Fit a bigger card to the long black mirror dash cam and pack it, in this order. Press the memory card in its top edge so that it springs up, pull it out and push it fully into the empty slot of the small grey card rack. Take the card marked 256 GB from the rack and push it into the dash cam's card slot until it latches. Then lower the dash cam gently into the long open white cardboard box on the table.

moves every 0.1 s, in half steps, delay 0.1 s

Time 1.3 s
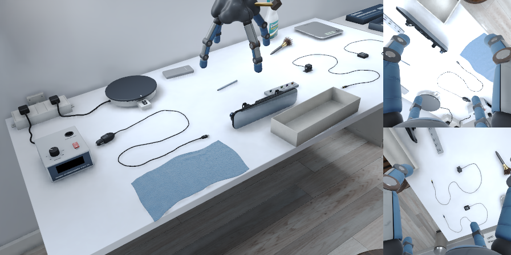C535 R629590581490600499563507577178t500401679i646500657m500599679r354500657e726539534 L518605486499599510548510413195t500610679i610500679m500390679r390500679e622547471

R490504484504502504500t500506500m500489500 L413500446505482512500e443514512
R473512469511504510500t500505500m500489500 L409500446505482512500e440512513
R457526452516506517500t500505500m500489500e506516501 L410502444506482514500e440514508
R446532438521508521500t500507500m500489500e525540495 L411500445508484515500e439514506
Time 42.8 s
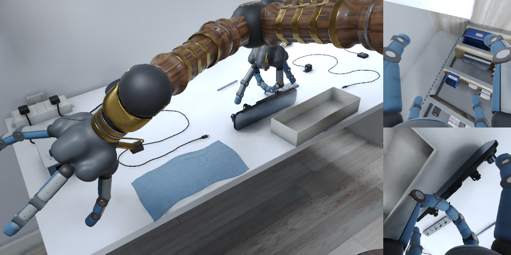C535 R552656516501600500449501586000t500492662i627500670m500508662r377500675e656584523 L420611363424564501563576484195t500610679i610500679m500390679r390500679e529572449

hold
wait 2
Ri503500498r497500498
Ri504500497
hold
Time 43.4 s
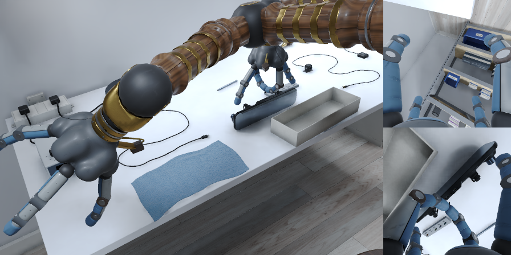C535 R552656516501600500449501586000t500492662i628500669m500508662r378500675e656584523 L420611363423564501563576484195t500610679i610500679m500390679r390500679e529572449

R503498499i504500497r497500498
Ri505500497
Ri505500497r497500498
Ri504500497r497500498
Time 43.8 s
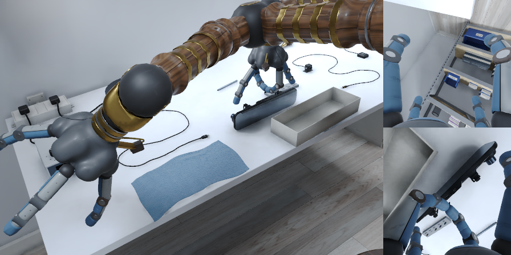C535 R552656516501600500449501586000t500492662i634500666m500508662r379500676e656584523 L420611363423564501563576484195t500610679i610500679m500390679r390500679e529572449

hold
hold
Ri503500497r497500498
Ri503500497
Ri503500497r497500499
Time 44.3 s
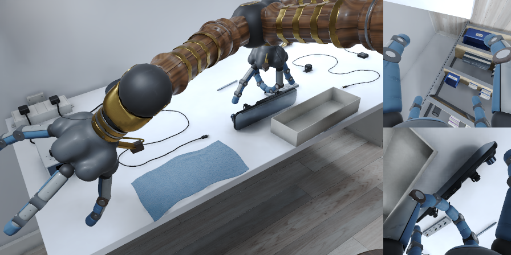C535 R552656516501600500449501586000t500492662i638500662m500508662r382500678e656584523 L420611363423564501563576484195t500610679i610500679m500390679r390500679e529572449

Rr497500499
hold
Rr497500498
hold
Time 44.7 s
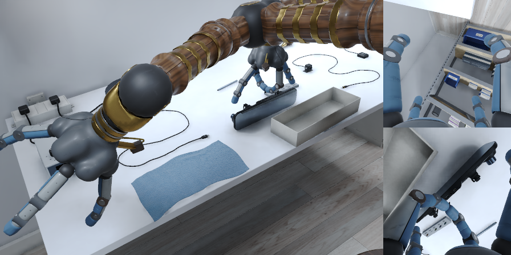C535 R552656516501600500449501586000t500492662i639500661m500508662r380500677e656584523 L420611363423564501563576484195t500610679i610500679m500390679r390500679e529572449

hold
hold
Rr497500499
hold
hold
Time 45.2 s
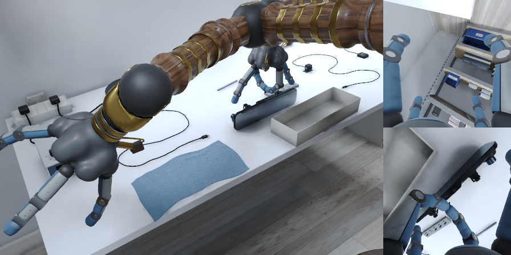C535 R552656516501600500449501586000t500492662i639500661m500508662r381500677e656584523 L420611363423564501563576484195t500610679i610500679m500390679r390500679e529572449

Rr497500498
hold
Rr498500498
Rr498500498
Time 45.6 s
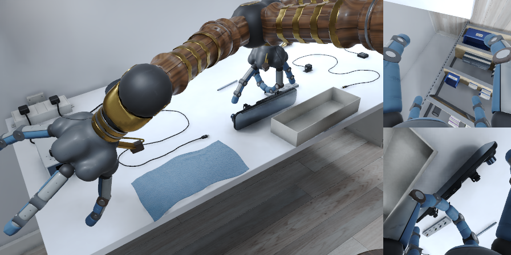C535 R552656516501600500449501586000t500492662i639500661m500508662r378500675e656584523 L420611363423564501563576484195t500610679i610500679m500390679r390500679e529572449

hold
hold
R505508498502496501500
R507518495502494501500
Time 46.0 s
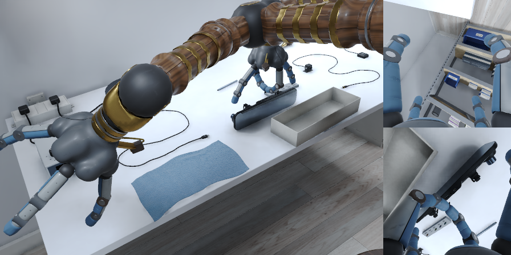C535 R552656516500600500449500586000t500492662i639500661m500508662r376500673e656585523 L420611363423564501563576484195t500610679i610500679m500390679r390500679e529572449

R507518495499494502500
R505512498
R504508500
R503508499
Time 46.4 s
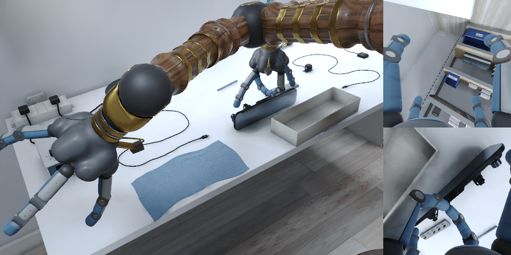C535 R552660515500600500446500584000t500492662i639500661m500508662r376500673e657587523 L420610363423564501563576484195t500610679i610500679m500390679r390500679e529572449

hold
hold
R503498499500500500500r498500498
hold
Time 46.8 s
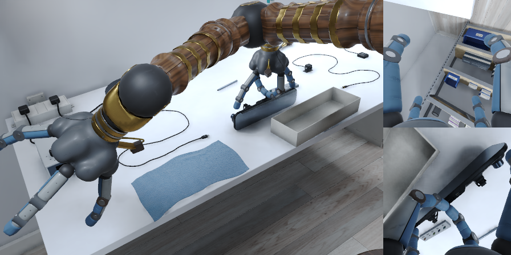C535 R552661515500600500446500584000t500492662i639500661m500508662r376500673e657587522 L420611363423564501563576484195t500610679i610500679m500390679r390500679e529572449

hold
Rr498500498
Rr497500498
Rr496500497
Rr496500497
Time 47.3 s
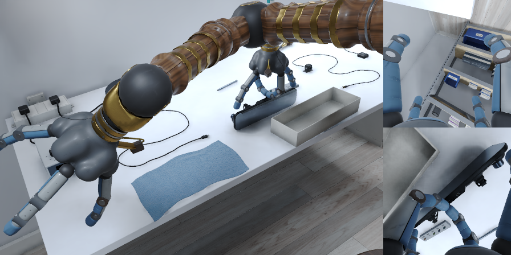C535 R552661515500600500446500584000t500492662i639500661m500508662r373500670e657587522 L420611363423564501563576484195t500610679i610500679m500390679r390500679e529572449

Rr496500497
Rr495500497
Rr495500496
hold
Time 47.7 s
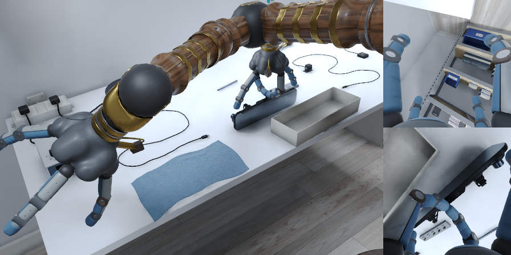C535 R552661515500600500446500584000t500492662i639500661m500508662r367500666e657587522 L420611363423564501563576484195t500610679i610500679m500390679r390500679e529572449

hold
hold
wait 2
R501500498
hold
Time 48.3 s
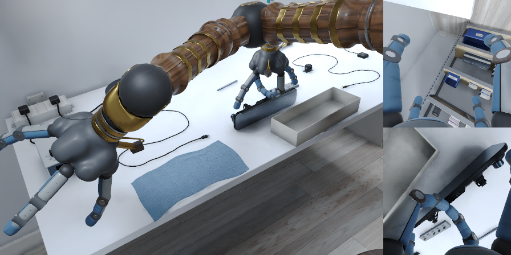C535 R552661515500600500446500584000t500492662i639500661m500508662r365500664e657587522 L420611363423564501563576484195t500610679i610500679m500390679r390500679e529572449

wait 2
R502498501
R502500501
hold
R503502499
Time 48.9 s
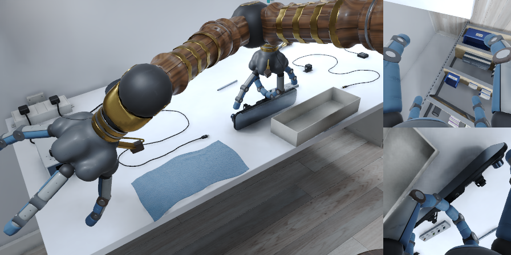C535 R552661515500600500446500584000t500492662i639500661m500508662r365500664e657587522 L420611363423564501563576484195t500610679i610500679m500390679r390500679e529572449

hold
R503500499
R503500499
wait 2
R503498499
R503496499
R503494499
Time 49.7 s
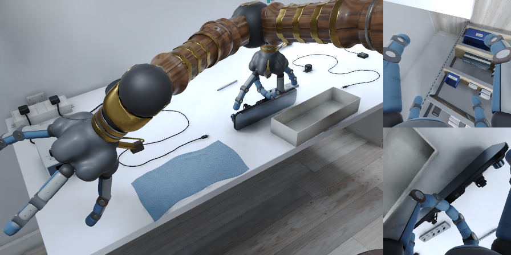C535 R552661515500600500446500584000t500492661i639500661m500508662r365500664e657587522 L420611363423564501563576484195t500610679i610500679m500390679r390500679e529572449

R503494499
R504494500
R507496499
R505498498
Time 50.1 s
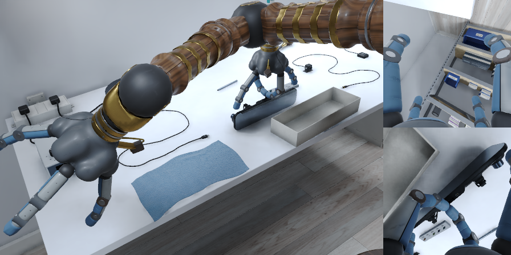C535 R552661515500600500446500584000t500492661i639500661m500508662r365500664e657587522 L420611363423564501563576484195t500610679i610500679m500390679r390500679e529572449

hold
hold
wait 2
R502500501
hold
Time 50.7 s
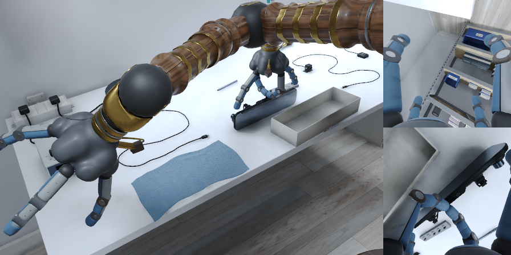C535 R553661515500600500446500584000t500492661i639500661m500508662r365500664e657587522 L420611363423564501563576484195t500610679i610500679m500390679r390500679e529572449

hold
hold
R504496497
hold
hold
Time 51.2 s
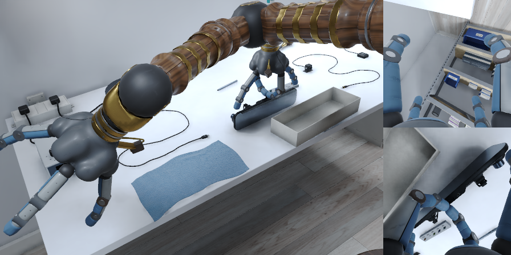C535 R553661515500600500446500584000t500492661i639500661m500508662r365500664e657587522 L420611363423564501563576484195t500610679i610500679m500390679r390500679e529572449

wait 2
R503500499
R503502499
hold
R503500499
R503500499
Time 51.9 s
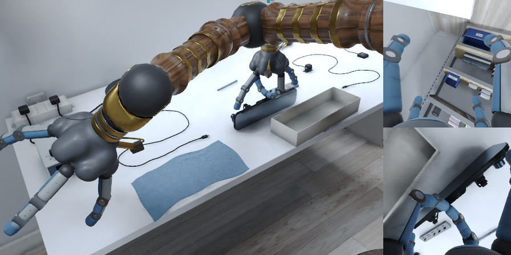C535 R553661515500600500446500584000t500492661i639500661m500508662r365500664e657588522 L420611363423564501563576484195t500610679i610500679m500390679r390500679e529572449

R503502499
hold
hold
hold
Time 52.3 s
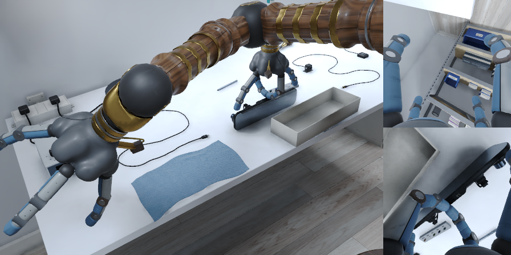C535 R553662515500600500446500584000t500493661i639500661m500507662r365500664e657588522 L420611363423564501563576484195t500610679i610500679m500390679r390500679e529572449

hold
R503500499
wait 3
R501502498
R501504498
hold
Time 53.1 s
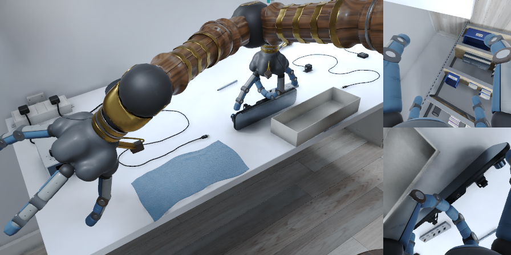C535 R552662515500600500446500584000t500493661i639500661m500507662r365500664e657588522 L420610363423564501563576484195t500610679i610500679m500390679r390500679e529572449

R503504499
R503506499
hold
Rr495500497
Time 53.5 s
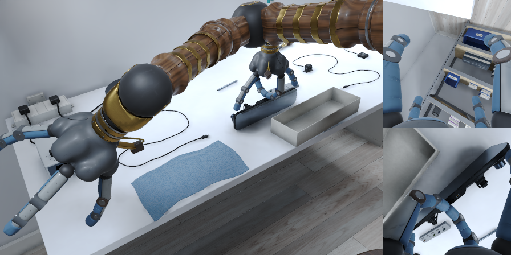C535 R552662515500600500446500584000t500493661i639500661m500507661r365500664e657588522 L420611363423564501563576484195t500610679i610500679m500390679r390500679e529572449

hold
Rr496500497
hold
hold
R503500499
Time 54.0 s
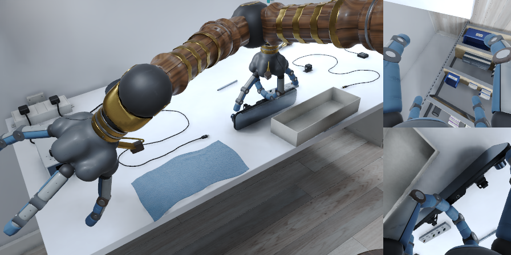C535 R552663515500600500446500584000t500493661i639500661m500507662r360500661e657588522 L420611363423564501563576484195t500610679i610500679m500390679r390500679e529572449

hold
R501500498
hold
hold
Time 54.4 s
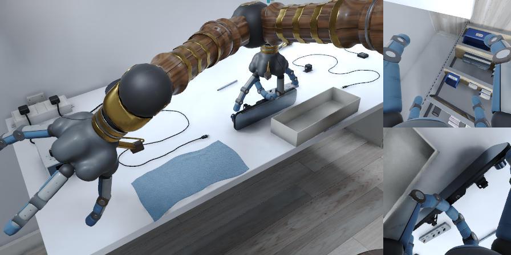C535 R552663515500600500446500584000t500493661i639500661m500507662r360500660e657588522 L420610363423564501563576484195t500610679i610500679m500390679r390500679e530572450

R503500499
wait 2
Rt500504497m500494496
Rt500501499i501500500m500498498
Rt500499500i500499500m500501500
Rt500497500i499500500m500503500
Rt500496500m500504500
Rt500495500m500505500
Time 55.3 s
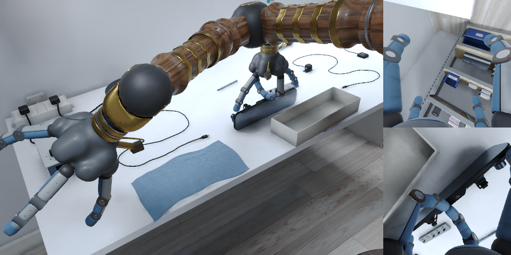C535 R552663515500600500446500584000t500491661i638500662m500509661r360500660e657588522 L420611363423564501563576484195t500610679i610500679m500390679r390500679e529572449

Rt500495500i502500499m500506500
Rt500495501i502500500m500506501r498500499
Rt500497502i506500497m500504502r499500501
Ri502500500r500500501
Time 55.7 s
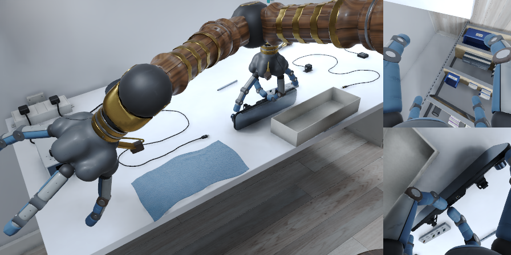C535 R552663515500600500446500584011t500485661i639500661m500515661r359500660e657589522 L420611363423564501563576484195t500610679i610500679m500390679r390500679e529572449

R503496499i505500497r499500500e493492501
R503492499i504500498r496500497
R502486501m500499500r496500497
R504486496i501500499
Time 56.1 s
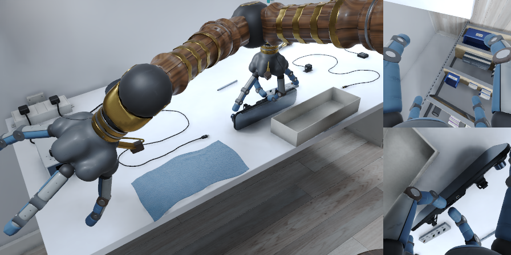C535 R552662515500600500446500584012t500484663i646500658m500516663r355500658e657587522 L420611363423564501563576484195t500610679i610500679m500390679r390500679e529572449

R508488488
R510494485
R512498486
R510502489
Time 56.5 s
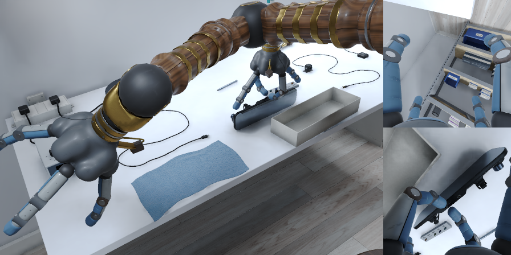C535 R553660513500600500446500584012t500484663i646500658m500515663r354500658e658587523 L420610363423564501563576484195t500610679i610500679m500390679r390500679e529572449

R504504496
hold
R503502499
R503502499
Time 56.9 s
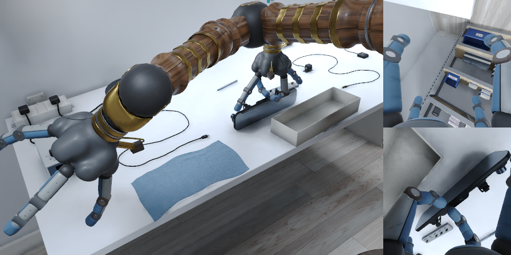C535 R554661512500600500446500584011t500484663i646500657m500515662r354500658e658588523 L420611363423564501563576484195t500610679i610500679m500390679r390500679e529572449

R501502498
R501502498m500501501
R501502498
R501502498
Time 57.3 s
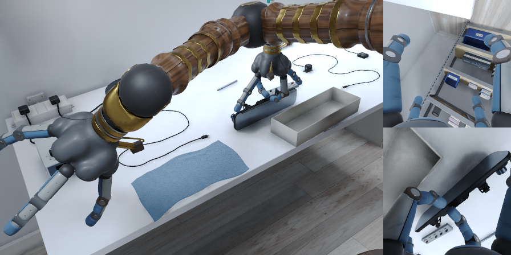C535 R554662512500600500446500584011t500484663i646500657m500515662r354500658e658588522 L420611363423564501563576484195t500610679i610500679m500390679r390500679e529572449

Rm500502501
R501500498
R501502498
hold
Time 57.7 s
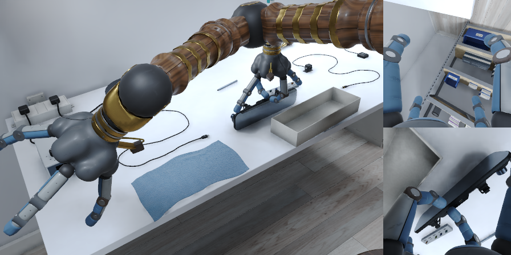C535 R553662511500600500446500584012t500484663i646500657m500516662r354500658e658589522 L420610363423564501563576484195t500610679i610500679m500390679r390500679e529572449

hold
R501480507
R501464516
R501464521e495476506
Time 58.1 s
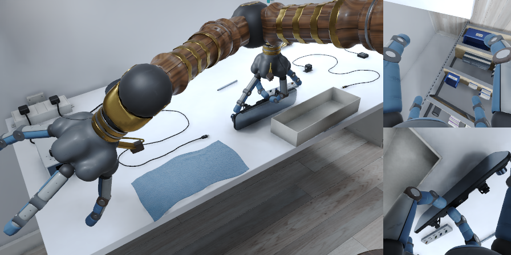C535 R553660512500600500446500584013t500484663i646500657m500516663r354500658e658587523 L420611363423564501563576484195t500610679i610500679m500390679r390500679e529572449

R501472521m500499500
R503484513
R503494504
hold
